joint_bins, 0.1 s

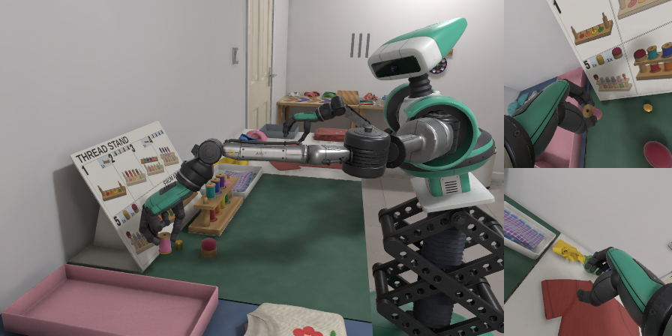R joints 14 52 10 140 29 -74 38, 523 -296 128, 40 -3 -92, 91 -8 40, 47, tips 14 16 124, 21 78 125, 4 78 125, -13 78 122, -28 80 110. L joints 105 56 -86 43 78 -55 15, 693 580 90, 1 0 -100, -90 -43 -1, 18, tips 15 -28 124, 24 -60 125, 6 -62 125, -10 -43 56, -22 -42 51. Torso joints 134. Base. Camera 331 1307 496, 21 -93 -30, -97 -22 1

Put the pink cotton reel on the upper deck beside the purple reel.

128 128 128 128 128 128 128 125 128 128 128 128 128 128 128 128 128 128 128 128 128 128 128 130 135 129 142 128 124 129 9 128 128 128 128 128 128 128 128 128 128 128 128 128 128 128 128 128 128 128
